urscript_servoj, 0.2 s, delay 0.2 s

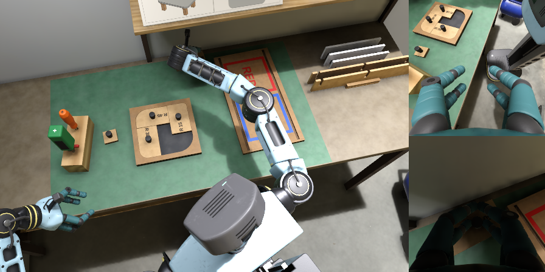R joints 96 22 -93 48 52 -79 164, 731 -313 879, 50 -50 -70, -70 -71 0, 0, tips 19 -5 131, 19 8 131, -19 17 131, -19 -17 131. L joints 91 86 -64 106 -44 98 -150, 373 288 971, -4 -65 -76, -100 6 -1, 40, tips 19 28 131, 19 -28 131, -19 -28 131, -19 28 131. Torso joints 503. Base. Camera 1 115 1884, 36 -24 -90, -57 -82 0
servoj([1.6787, 0.3856, -1.6317, 0.8461, 0.9035, -1.3745, 2.8697]) # right
rq_move(255) # right
set_thumb([0.019, -0.005, 0.131]) # right
set_index([0.019, 0.008, 0.131]) # right
set_middle([-0.019, 0.017, 0.131]) # right
set_ring([-0.019, -0.017, 0.131]) # right
servoj([1.5880, 1.5015, -1.1189, 1.8576, -0.7604, 1.7060, -2.6197]) # left
rq_move(163) # left
set_thumb([0.019, 0.028, 0.131]) # left
set_index([0.019, -0.028, 0.131]) # left
set_middle([-0.019, -0.028, 0.131]) # left
set_ring([-0.019, 0.028, 0.131]) # left
set_torso([0.503])
set_base([0.000, 0.000, 0.0000])

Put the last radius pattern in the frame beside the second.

servoj([1.6911, 0.6439, -1.5808, 1.2850, 0.9409, -1.3094, 2.7413]) # right
set_thumb([0.019, -0.002, 0.129]) # right
set_index([0.019, 0.004, 0.128]) # right
set_middle([-0.019, 0.013, 0.130]) # right
set_ring([-0.019, -0.013, 0.130]) # right
set_base([0.000, 0.000, 0.0005])
